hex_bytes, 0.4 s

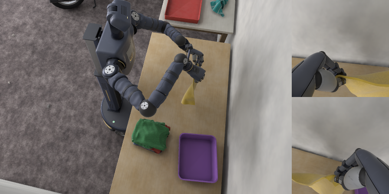R 284 1195 745, 10 97 24, 92 0 -40, 0, tips 14 37 125, 21 50 125, 3 52 126, -13 47 122, -27 49 110. L 334 1343 913, 15 77 -62, -98 5 -18, 0, tips 14 -40 124, 21 -53 126, 4 -50 125, -13 -46 122, -28 -49 110. Base. Camera 2382, -2 89 45, 100 2 0

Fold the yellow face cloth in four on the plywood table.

7577148D989B7A7542FFF80080080080080080080080080080080080080080080077C8C76AF74661097DFFF800800800800800800800800800800800800800800800800800800
